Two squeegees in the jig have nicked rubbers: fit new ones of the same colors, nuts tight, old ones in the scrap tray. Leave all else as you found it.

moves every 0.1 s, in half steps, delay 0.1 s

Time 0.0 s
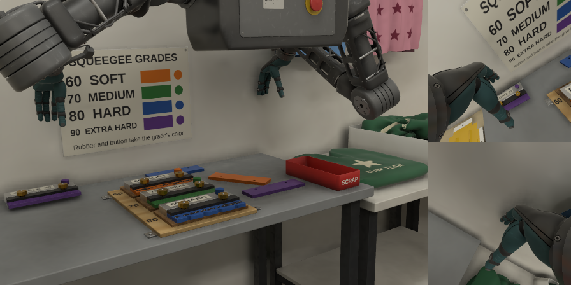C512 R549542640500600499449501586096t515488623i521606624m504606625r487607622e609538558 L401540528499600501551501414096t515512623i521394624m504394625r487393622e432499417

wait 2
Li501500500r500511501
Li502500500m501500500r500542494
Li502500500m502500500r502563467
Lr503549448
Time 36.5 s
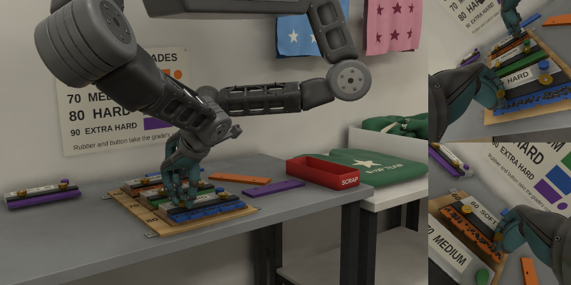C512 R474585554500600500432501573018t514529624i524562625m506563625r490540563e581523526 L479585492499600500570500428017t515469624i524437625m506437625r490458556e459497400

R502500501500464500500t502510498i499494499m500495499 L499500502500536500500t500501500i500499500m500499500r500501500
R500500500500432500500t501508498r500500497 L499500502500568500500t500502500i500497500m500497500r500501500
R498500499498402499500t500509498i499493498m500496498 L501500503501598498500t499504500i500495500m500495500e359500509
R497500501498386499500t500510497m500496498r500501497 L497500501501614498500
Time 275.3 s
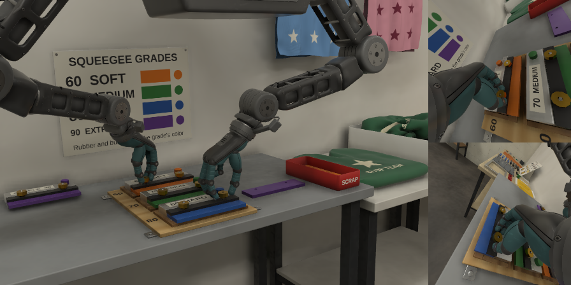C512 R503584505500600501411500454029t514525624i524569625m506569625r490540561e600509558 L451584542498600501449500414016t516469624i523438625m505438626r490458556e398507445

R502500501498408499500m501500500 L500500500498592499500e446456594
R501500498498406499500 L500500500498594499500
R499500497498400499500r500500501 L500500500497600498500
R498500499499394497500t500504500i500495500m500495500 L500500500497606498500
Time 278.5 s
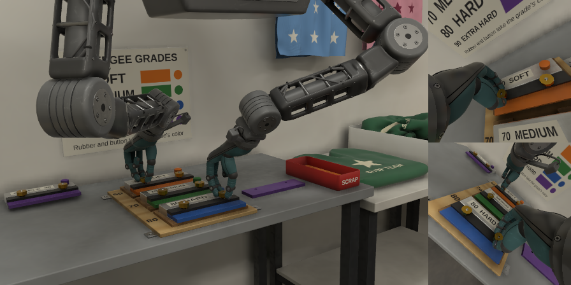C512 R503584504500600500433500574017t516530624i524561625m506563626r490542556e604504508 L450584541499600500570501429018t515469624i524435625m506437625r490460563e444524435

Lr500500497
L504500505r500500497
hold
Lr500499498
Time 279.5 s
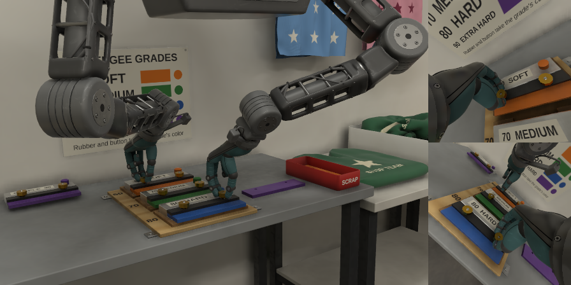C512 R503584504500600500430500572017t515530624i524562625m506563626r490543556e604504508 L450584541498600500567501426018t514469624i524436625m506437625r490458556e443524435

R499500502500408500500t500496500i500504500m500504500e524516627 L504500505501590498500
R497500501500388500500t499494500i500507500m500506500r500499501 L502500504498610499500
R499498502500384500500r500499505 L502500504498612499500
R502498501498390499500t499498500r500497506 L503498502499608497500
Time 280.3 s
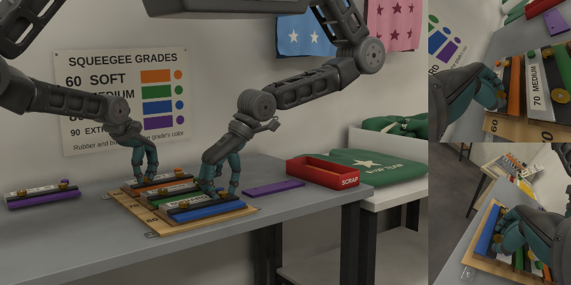C512 R503584504500600501413500451031t515524624i524570626m506570626r490540565e599510559 L451584542498600501445499416018t515470624i523437625m506438625r490457556e396506447

R506500501498404499500r500500501 L502500501499592497500
R504500500498402499500 L503500499498594499500
R503500502499398497500 L504500500497600498500
R503500502499394497500t500505500i500493499m501494499 L504500500497606498500t499488497
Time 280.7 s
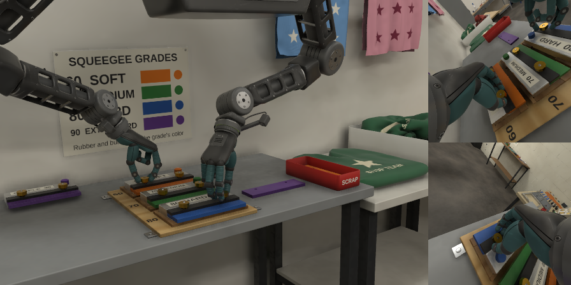C512 R503585504499600501453500412031t515524624i524570626m506570626r490540566e578509582 L451584542498600501409499458017t516470624i523437625m506438625r490457556e385497466

R504500500499386497500e355492539 L504500500498614499500
R506500501498386499500t500505500m500494500 L505500499498614499500
R503498502498402499500t500501500i499500500m499500500 L504498498498596499500
R505500503499436497500t501505499i499499500m500499499r500500499 L503498499497562498500t499493498i500503499m500502499
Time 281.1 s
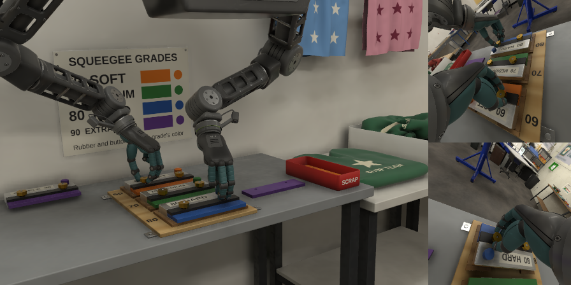C512 R503584504499600500534501406021t515528625i524563625m506563625r490540566e551508590 L451584542499600501408498539017t516470624i523437625m506438625r490457556e388496484

R506500501499490497500t501509497i499497499m500497498r500500497 L503500499498510499500t500499500i500501500m500501500
R504500500499542497500 L503500499500458500500t500502500i500499500m500499500
R504500500500586500500t500508498i499494499m500497499r500500497 L504500498500414500500t500504500i500497500m500497500
R503500499500610500500t502509498m500497499r500500497 L501502498500392500500t500504500i500495500m500495500
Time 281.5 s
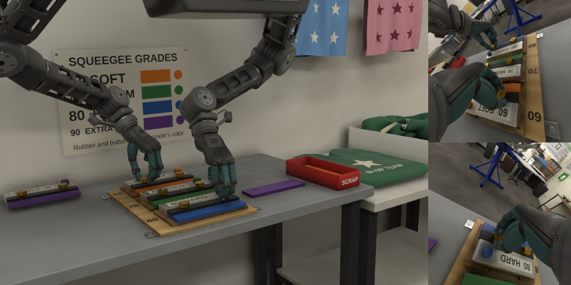C512 R503585505500600500532500405017t514531623i523564625m506562624r490540563e545508590 L451583542499600501407499537021t515472624i524435625m506437625r490457556e390497488

R504500500500616500500 L501502498500386500500i500497500e475494406
R503500499499610502500t504510498i499494498m500496499r500500497 L501500498501390498500t500502500m500497500r500501503e487500406
R503500499499602502500 L501498498501398498500r500501505e506514405
R504500498499594502500r500501497 L502500497503406499500i500499500m500499500r500501505
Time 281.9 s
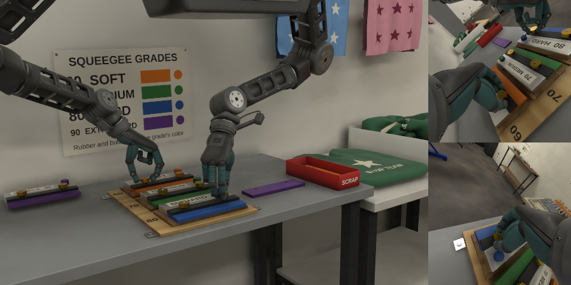C512 R503585505501600501466501406016t513531624i523563625m506561624r490540560e572509585 L451583543499600500404499471028t515475624i524432625m506432625r490458557e385497470

R504500498499590502500 L501500498502410501500m500499500r500501505
R501500498500592500500 L500500500502410501500r500501505
R501498498500594500500r500501499 L503500499500406500500
R502500497502598501500 L501502498502404501500
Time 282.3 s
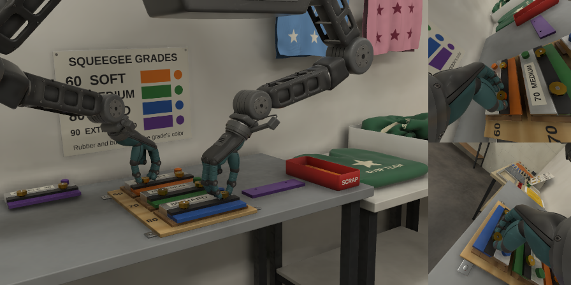C512 R503585505501600500412501452016t514530624i523563625m506560624r490541557e594510567 L451583542500600500447500415029t515475624i524431625m506431625r490459565e392503452

R502500497501600503500 L498502499502400501500
R500500496502604501500t504511497r500501499e545484333 L498502499501394503500t500495500i500504500m500505500
R499500497502612501500 L497500501501386503500
R499498497502616501500e494482331 L497500498501384503500t500495500i500504500m500505500
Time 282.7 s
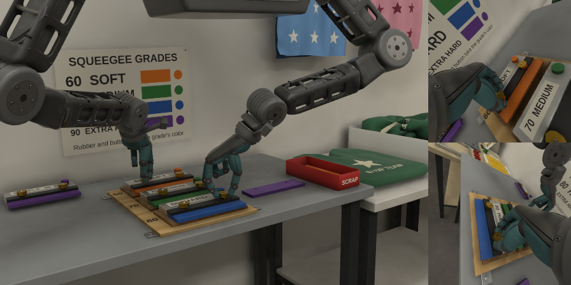C512 R503585505501600499400501510016t514530624i523563625m506560624r490542556e607508538 L451584542500600500504500400027t515474624i524432625m506432625r490459566e413515437

R501498498502598501500 L497500498501402503500t501500500i500504500m500504500
R498498499502566501500t503507498i500495499m500498499 L497500501500434504500t500499500i500502500m500501500
R498500499502514501500t501502500i500498500m500499500 L498500499498486503500t500495499m500502499
R498500499502462501500t499498500i500501500m500501500 L501502498499536502500t501490497i500502499m500503498r500500497
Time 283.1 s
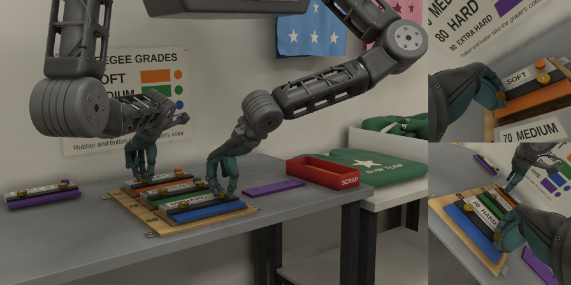C512 R504584504500600500429501570017t514531624i524563625m506561624r490543556e605505511 L451583542500600501566501425021t515472625i524437625m506436625r490459566e441523435

R496500500500418500500t500496500i499503500m500503500 L497502501500582500500t501490497m500504498
R496500500500392500500t499495500i499504500m500505500e514518651 L499500502500608500500m500505498r500500497e342456510
R497500501500388500500t500496500 L499498502500614500500t499492498i499502499r500500497
R500500504500392500500t500498500m500503500r500500501 L499498502500608500500
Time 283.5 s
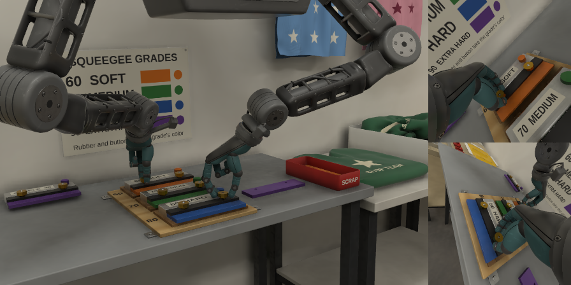C512 R503585504500600500405500530024t514527624i523567625m506565624r490543556e608507528 L451584542499600500525501403017t517469624i524438625m506436625r490459563e423519434

R502498501498398499500r500498505 L502500501499602497500t498491498r500500497
R501498503497402501500i501501500m500502501r500497506 L499500502499600497500i500502500
R499500502498406499500t501499501r500498506 L499498502499596497500r500499497
R502502501498408499500r500499505 L499498502499594497500
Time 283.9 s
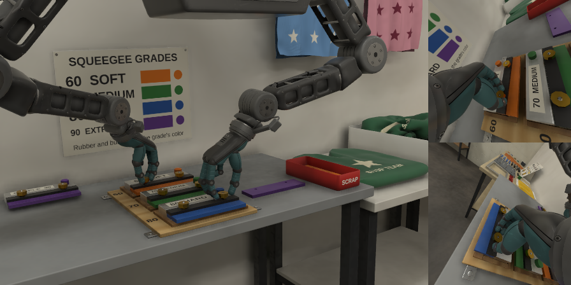C512 R503584504500600501412500452029t514525624i523569626m506568625r490540561e600510559 L451584542499600501447500415017t516469624i523438624m507437625r490459559e397507446

R502500501498408499500t501500500m500501500 L499500502498594499500
R501500503498406499500r500500502 L501500503498596499500t498490497r500499498
R499500502499402497500 L501500503498598499500
R498500499499396497500t500505500i500494500m500495500r500500501 L502500504499604497500
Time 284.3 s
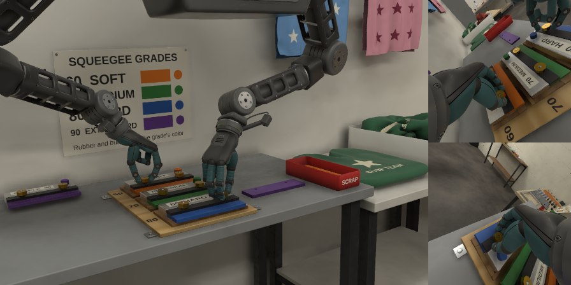C512 R503585505499600501458500409030t515525624i524569626m506569625r490540565e580509581 L451584542498600500407499463016t516469624i523438625m507437625r490458556e385497465

R500500500499388497500 L503500502499612497500
R500500500500384500500t500505500i500494500m500495500 L505498503499616497500
R500498500500400500500t500504500i500496500m500496500 L505498503498600499500
R500498500499426497500t500502499i499497499m500499499 L505498503498576499500
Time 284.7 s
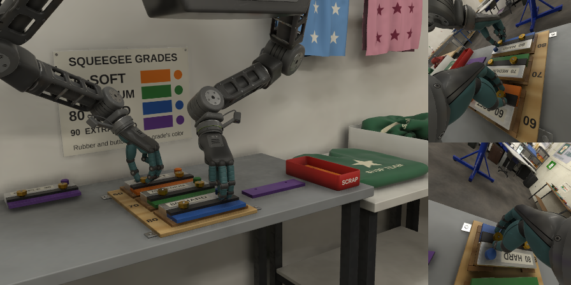C512 R503585505499600500532501405020t515529624i524564626m506564626r490540566e552508590 L451584542499600501407499536017t516469624i523438625m507437625r490457556e388497483

R502500501499460497500t500507498i499496498m500497498r500501498 L506498501500544500500
R502500501501484498500r500500497 Lt496491497r500499500
Rt499507498i500496499m500496499r500500497
Rr500500497
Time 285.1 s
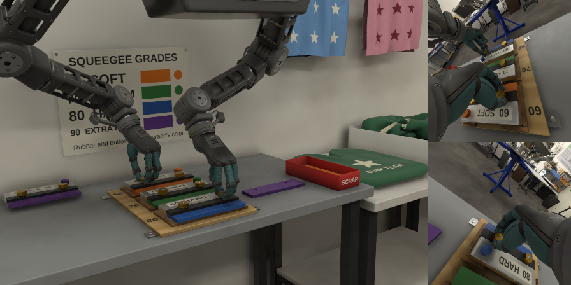C512 R503585505500600500554500416018t516530624i523562625m506564625r490540564e540508589 L451584542499600501419499559017t516469624i523438625m507437625r490457555e391497491

Rr500500497
Rr500500497
R500500500500504500500 L507498504499496497500t498493498m500504499
R500500500500524500500i499498499r500501497 L507500504501478498500t499498500i500501500m500501500
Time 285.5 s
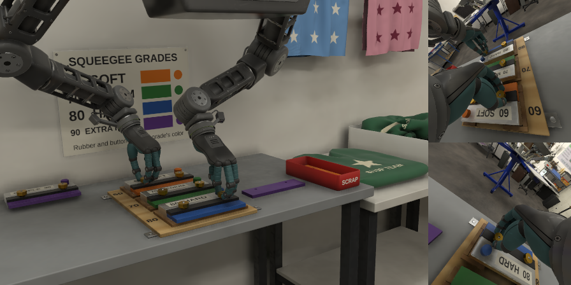C512 R503585505500600500554500416017t516530624i524562625m507563625r490540560e540508589 L451584542499600501419499559017t516469624i523438625m507437625r490457555e391497491

R500500500500548500500 L505500503500452500500t500501500i500499500m500499500
R503500499500582500500 L506500501500420500500t500503500i500497500m500497500
R500500500500606500500r500501499 L503500502500394500500t500504500i500495500m500495500e472496411
R501500498499614502500 L501500498503386499500m500496500
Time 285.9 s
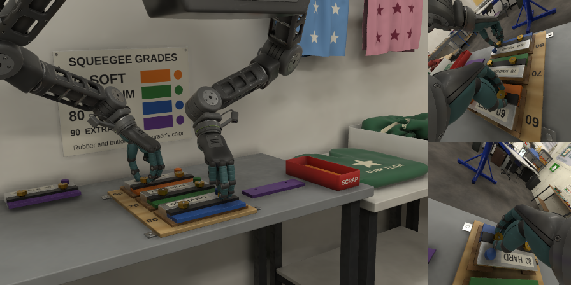C512 R503585505501600500517500401018t515530624i523562625m507564625r490541557e550508590 L452584542499600500403499523023t516473624i524436625m507434625r490457555e389498484

R498500499499610502500t501509498i500497500m499495498r500501499 L500500500503390499500
R500498500499604502500r500501499 L501500498501396498500r500501501e505516403
R500498500500598500500t501507498 L500498500501402498500t500501500i500499500r500502505
R498500499502592501500 L499500497502408501500i500498500r500503506
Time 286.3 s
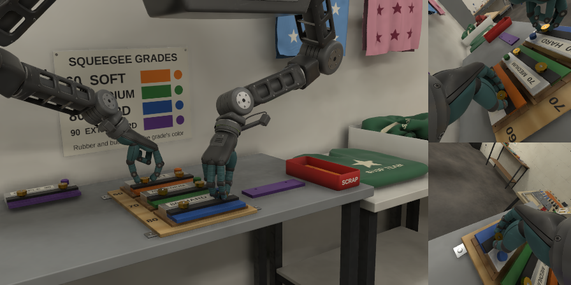C512 R504585505500600499445500416017t515531624i524562626m506564625r490543556e578509582 L451583542500600500413500450028t516475624i524433625m507431625r490457556e386498465

R498500499502592501500t501508498 L500500500502408501500t499501500r500502506e555546409
R499498502502594501500t501510497i499497499 L502500501502406501500r500501505
R500500500502596501500t501511497m500495498 L501502498502404501500r500500504
R499500502502600501500i499496499 L499500502502400501500
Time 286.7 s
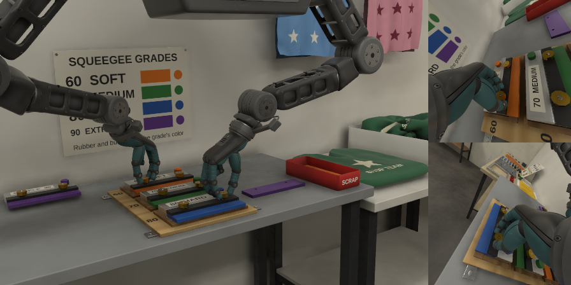C512 R503585504501600499406500466017t515531624i524562625m506564625r490543556e598510561 L451583542500600500460500408029t515476624i524431625m507431625r490460564e396506447

R499500502502604501500e541484338 L499502502501396503500t500495500i500504500m499505500
R499500502503610499500 L497502501501388503500
R499500502503614499500e495484334 L497500501501384503500t500495500i500504500m500505500
R500498500503600499500t500508498i500497499 L499500497499400502500t501500500i500504500m500504500
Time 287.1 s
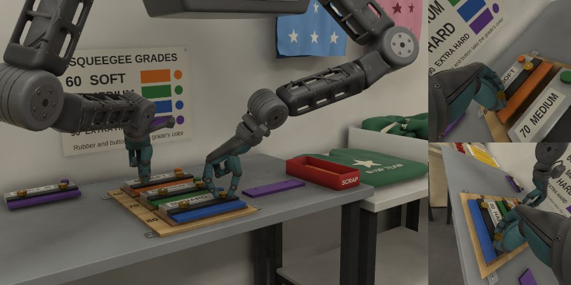C512 R503585504500600499407501537017t515531624i524561626m506564625r490543556e608507530 L451584542500600501531501405023t515473625i524435625m506435625r490460566e422518435

R499498502502570501500t500507499m500496499 L500500500499428502500t500501500i500504500m501500500
R499500502502518501500t500502500i500499500m500498500 L500500500499482502500t500497499i500499500m500501499e525504506
R499500502501468498500t500499500i499501500m500501500 L502502501499532502500t501492498i499500499m500503498r500500499
R499500502501420498500t500497500i499503500m500503500 L499502502499580502500t501490498i499502499r500500497
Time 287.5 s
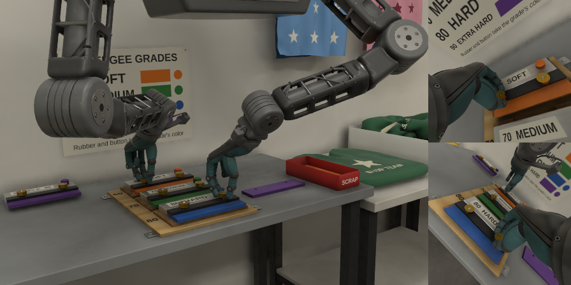C512 R503584504500600500425500567018t515530624i524562626m506564626r490543556e605505511 L451584542500600501562500422020t515471624i524436625m507436625r490460566e443523434

R499500502500394500500t500495500i500505500m500505500e515518649 L501500503499606502500m500504499e348460509
R498500503500386500500t500495500i500507500r500498504 L501500503500612500500t500491498i500504499m500504499r500500497
R498500503500390500500t500497500r500497506 L501500503501608498500t500490497m500505498r500500497
R501498498499396502500i500502500r500498507 L503500499499602497500
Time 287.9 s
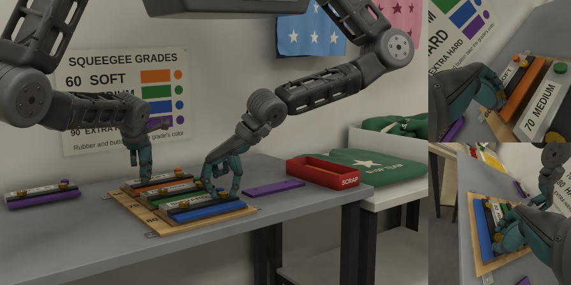C512 R503585505501600501400501505029t515525624i524569626m506569626r490541558e607508535 L451584542498600501498500400018t516470624i523437625m506438625r490460562e417516436

R502498501497400501500r500500505 L502500501499600497500m500504499r500500497
R502500501498402499500r500500504 L502500501498596499500
R502500501498404499500 L502500501498594499500r500499497
R504500500498404499500 L502500501498592499500
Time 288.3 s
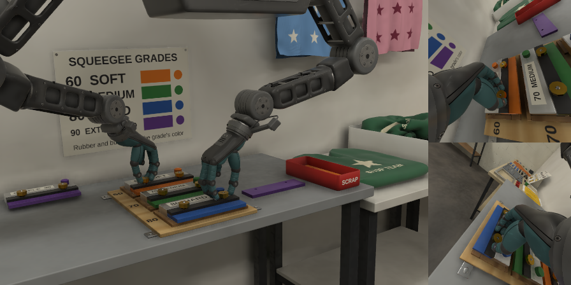C512 R503585504500600501419500441030t515524624i524570626m506569626r490540565e596510564 L451584542498600501436500423017t516470624i524437624m506438625r490460558e393504450

R502500501498404499500 L502500501499596497500
R500500500498398499500 L502500501498602499500t499490497r500499499
R502500501499392497500t500505500i500494500m500494500 L503500502498608499500
R503500502501384498500 L503500502498614499500
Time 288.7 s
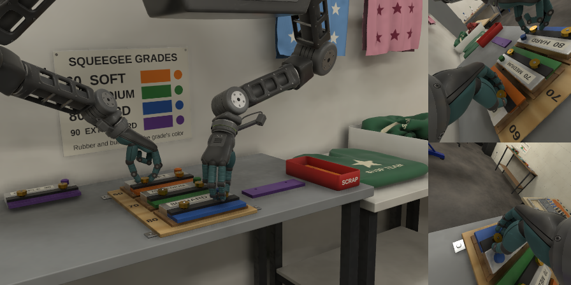C512 R503585504499600500473500404030t515524624i524569626m506569626r490540566e574509584 L451584542498600501402499479017t516469624i524437625m506437625r490458556e385497468

R502498501501382498500t500505500i500493500m500494500 L504500500497616498500
R502498501499398497500t499500500i500498500m500499500 L504500500498602499500
R502498501498428496500t500504499i500498499m500498499r500500499 L504498500498572499500t498493499i499503500m500503499r500499500
R503500502498480499500t501508498i499495498m500497498r500500497 L504500500498520499500t499498500i500501500m500501500
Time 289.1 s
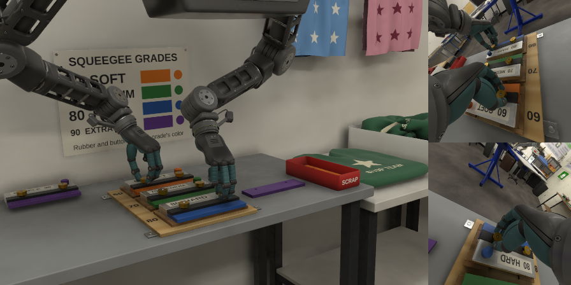C512 R503584505499600501543501410020t515528625i524564626m506563626r490540566e545508590 L451584542500600502413499549017t516469624i524437625m506438625r490458556e390498486

R502500501500532500500t501511497i499494498m500496498 L504500500497470501500t500501500i500499500m500499500r500501500
R503500499500578500500r500500497 L503500499499422502500t500503500i500497500m500497500r500501500
R503500499498604499500t502510497i499493498m500496498r500500497 L503500499500394500500t501503500i500496500m500496500e471498408
R503500499498612499500 L501502498502388501500i500498500
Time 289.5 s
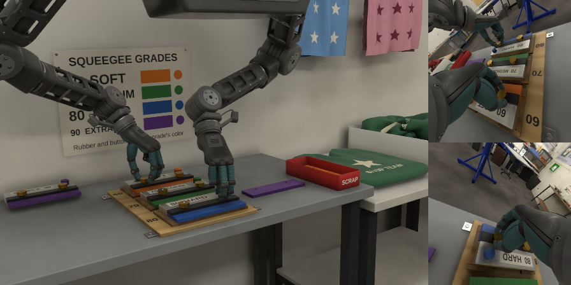C512 R503585505500600501517501402017t514531624i524563625m506562624r490540562e549508590 L451583543499600500403499523023t515473624i524434625m506435625r490458556e389498484

R501500498500610500500m500496499r500501497 L501500498502392501500
R501498498500602500500 L503500499501400498500t499501500i500499500m500497500r500501504e503512406
R501498498499596502500r500501497 L501500498501404498500t499502500r500501505
R501500498499594502500 L501500498503408499500i500498500r500501506e537534408
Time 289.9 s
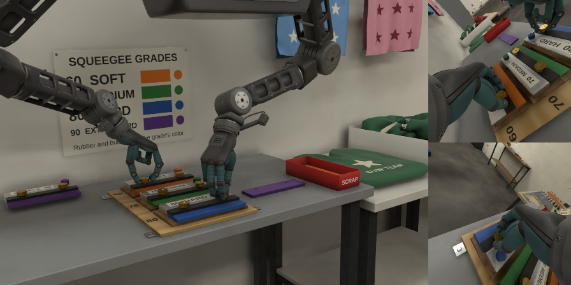C512 R503585505501600500447501415017t514530624i524562625m506561625r490541559e576509583 L451584542500600500412499452027t516474624i524432625m507432625r490459559e386498465

R501500498501594503500 L502498501502408501500r500501505
R501498498502594501500t503510498r500501499 L503500499502406501500r500500504
R501500498502596501500 L502502501502404501500
R501500498502600501500 L500502500502400501500
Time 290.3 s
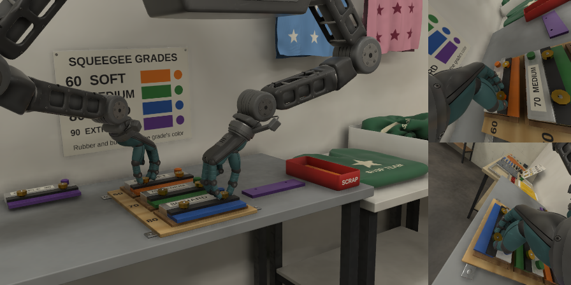C512 R503585505501600500407501464017t514530624i524562625m506561625r490542557e597510563 L451583542500600500458500409030t516475624i524431625m507431625r490460565e396506448

R501500498502604501500e549486338 L498502499501396503500t499495500i500504500m500505500r500500501
R501500498502610501500 L498500499501388503500
R498500499502616501500e500482330 L498500499501384503500t500495500i500504500m500505500
R501498498502602501500t504511497r500501499 L499500497501398503500t501500500i500504500m500505500
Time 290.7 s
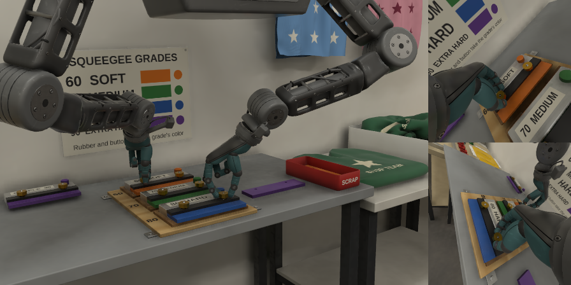C512 R503585505500600499406501535017t514530624i524562625m506561625r490542556e607507532 L451584542501600501530500405023t514472625i524434625m507435625r490459566e422518434

R498498499502578501500 L498500499500422504500t501501500i500504500m500501500e615524511
R498500499500546500500 L497500501498454503500t500497499i500499500m500502499
Rt503509498i499495499 Lt500492498i499500499m500503498r500500498
Rt503507498m499497499 Lt501488497i499502499m499506498r500500497
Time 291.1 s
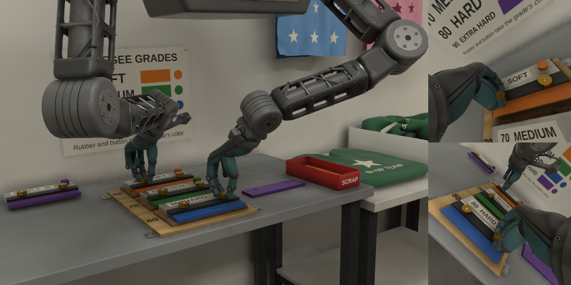C512 R504585505500600499432500573017t515530624i524562625m506561625r490543556e604505510 L450584542499600501570501428020t515471624i524437625m507436626r490459566e446524435

Lr500500497
Li500503500r500500497
Rm500498499 Li500503499r500500497
L498500499r500500497
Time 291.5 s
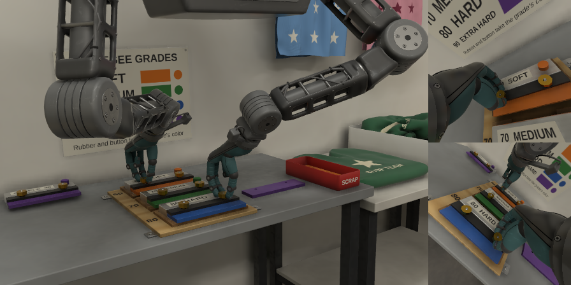C512 R504584505500600500432500574017t515530624i524562626m506561625r490543556e604505509 L451584542499600500570501428017t515469624i523438625m506436625r490459562e446524435

R497500498 L497500498r500500497
Lm500506498r500499497
L497500498
hold
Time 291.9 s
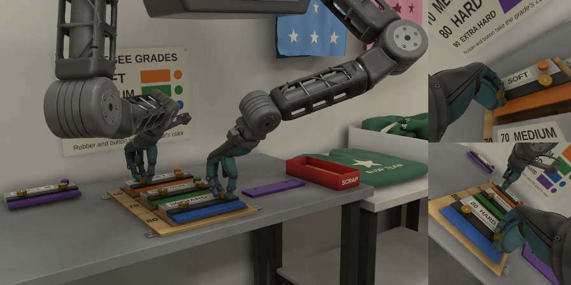C512 R503584504500600500432500574017t515530624i524562626m506561624r490543556e604505509 L450584542499600500570501428017t515469624i524438624m506437625r490459558e446524435

Lr500499498
hold
R498500499500490500500t502504499i499498499m500499499 L498500499500510500500
R498500499500468500500t500501500i500499500m500499500 L498500499500532500500
R498500499500438500500t500498500i500502500m500502500 L498500499500562500500
R498500499500406500500t500496500i500504500m500504500e522514626 L497500501500594500500e360468495
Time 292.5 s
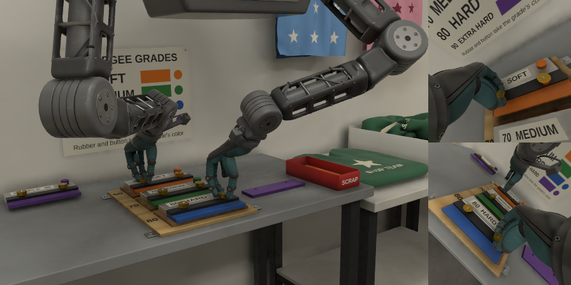C512 R503585504500600500426500567018t515529624i524563626m506561624r490543556e605505512 L450584542499600500563501423017t516469624i524438624m506437625r490458556e443523434

R497500501500390500500t500494500i500507500m500507500r500499502 L499500502500610500500t498490498r499499500
R498500503500390500500t500497500i500505500m500507500r500498506 L499500502498612499500
R499498502499396502500m501504500r500497507 L500500500499606497500
R502500501499400502500r500498506e445510661 L500500500499602497500
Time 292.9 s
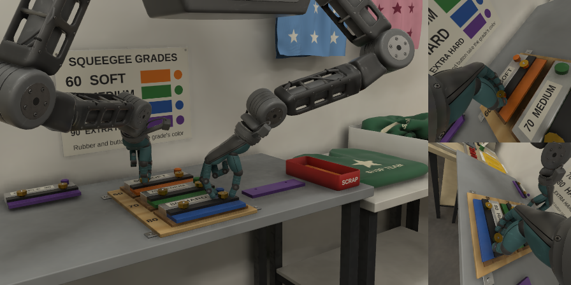C512 R503585504501600500400501505030t515524624i524570626m506568625r490542558e606508539 L451584542498600500500500400017t516469624i524438624m506437625r489457556e415516436

R501500503500402500500i500499500m500500501r500499504 L500500500499598497500
R501502503499404497500r500500503 L499500502499596497500
R501500503499408497500 L497500501499594497500
R502500501498408499500 L497500501498592499500t497490497
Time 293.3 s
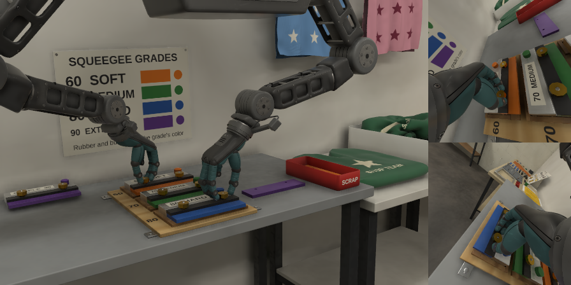C512 R503585504500600501419500441030t515524624i524569626m506570625r490540565e593510568 L451584542499600501437500422017t516469625i524438624m506437625r489457556e392503452

R500500500498404499500 L500502500498596499500
R497500501499398497500 L502500501498602499500
R497500501499390497500t500504501i500494500m500494500 L501500503498610499500
R500500500499384497500e347494534 L502500501498618499500
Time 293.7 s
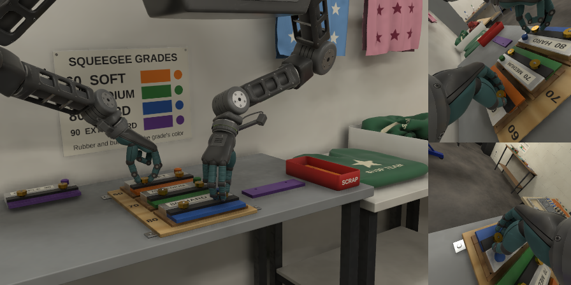C512 R503585504499600501472500404030t515524624i524569626m506570626r490540566e570509587 L451584542499600501403499477017t516469624i524438624m506437626r489457556e386497469

R500500500501390498500t500505500i500493500m500494500 L502500501498612499500
R500500500501410498500t500502499i500498499m500499499 L502500501498592499500
R500500500501448498500t501505499i499497499m500498499r500500499 L502500501498552499500t499495499i500501500m500503499
R500500500498502499500t501509497i499496498m500496498r500500497 L503500502498500499500t500499500i500501500m500501500
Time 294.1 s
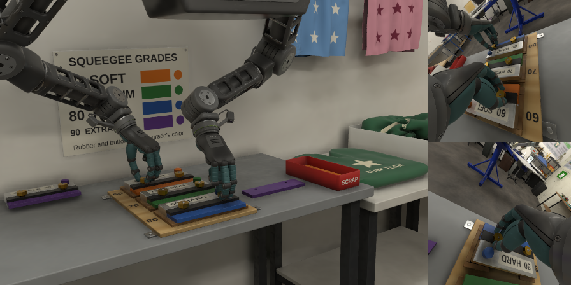C512 R503585505499600501542501409020t515529625i524563626m506564626r490540566e543508590 L451584542499600501412499548017t515469624i524438624m506437626r489457556e390498487

R500500500500552500500t500511497i499494498m500495498 L503500499500448500500t500502500i500498500m500498500
R501500498500592500500t500509497r500500497 L503502499500408500500t500504500i500496500m500496500
R499500497500612500500t500509498m500494498r500500497 L501502498500388500500t500504500i500495500m500495500
R499498497499614502500t501509498 L501500498500386500500
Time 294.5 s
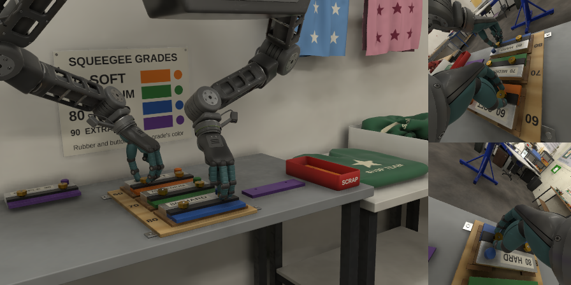C512 R503585505500600501519501402017t515531624i524562625m506564625r490540563e552508591 L451584542499600501403499525022t515472625i524435624m506434626r489457556e389499481

R498498499499608502500i499495499r500501497 L499500497502392501500t500503500r500502504
R498500499499598502500t501510497 L498500499503402499500i500499501r501503506
R498500499500592500500 L500500500503408499500r501503507
R498500499500590500500i499496499r500501498 L502500501501412498500r500501506
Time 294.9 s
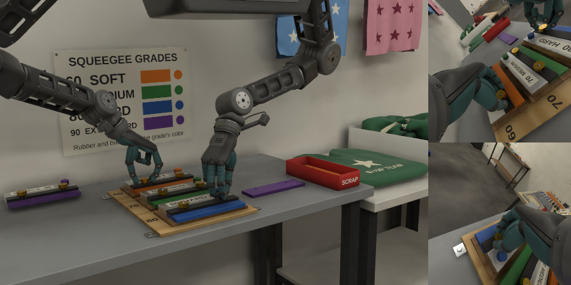C512 R503585505500600500454500411017t515530624i524561625m506563625r490541559e579509582 L451584542499600500409499459029t515475625i524432625m506431626r489458558e386499463

R498500499500590500500 L503500499500410500500i500499500m500500499r500500504
R500500500502590501500 L501500498502410501500
R500500500502594501500r500501498 L500500500502406501500r500500501
R500500500502598501500 L500500500502400501500
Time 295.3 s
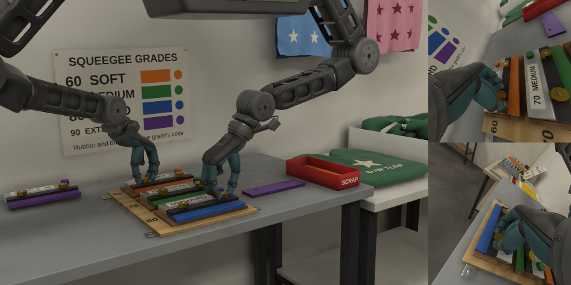C512 R503585504501600499408500462017t515530624i524561625m506563625r490542557e599510560 L451584542500600500456500410030t515476625i524431625m506431625r490460565e396506447

R500500500502604501500e539484334 L500502500501394503500t500494500i500505500m500504500
R500500500503614499500 L498502499501386503500
R500500500503614499500e492484334 L497500501501386503500t500494500i500505500m500504500e663552481
R500500500503596499500 L498500499499404502500t500496500i500505500m500504500
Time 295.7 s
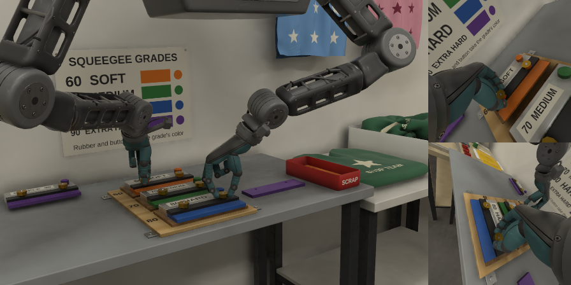C512 R503585504500600499402500521017t514530624i524561625m506563625r490543555e607507529 L450584542500600501516500401025t515473625i524433625m506433625r490460566e422518434

R497498501503562499500t501507499i500497499m500496499 L497500501498438503500t500499500i500501500m501500500
R497498501500508500500t500501500i500499500m500499500 L500500500498492503500t500495498i499502499m500501499r500500499
R499500502500458500500t500498500i500502500m500501500 L500502500501544503500t501494498i499502499r500500497
R496500502500414500500t500496500i500504500m500503500 L501502503500586500500i499504499m500502500e377468496
